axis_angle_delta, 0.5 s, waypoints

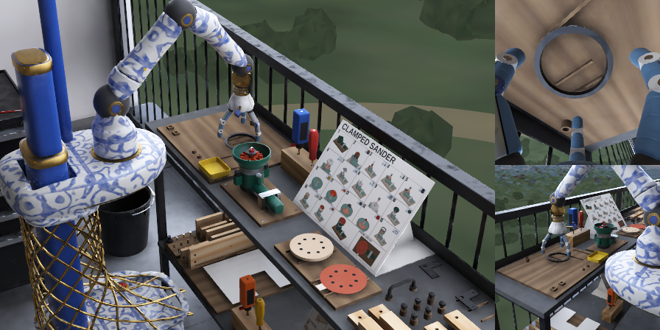R 524 32 66, -1 5 -100, -40 91 4, 135, tips 0 -75 147, 65 38 147, -65 38 147. Base. Camera -596 -2048 1298, 42 76 -50, 88 -48 0

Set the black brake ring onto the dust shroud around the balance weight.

position: 0.1 -0.5 -3.9; rotation: 0.41 -0.91 0.06 0.6; gripper: 13.5; thumb: 0.0 0.0 0.0; index: 0.0 0.0 0.0; middle: 0.0 0.0 0.0
base: 0.0 0.0 0.0
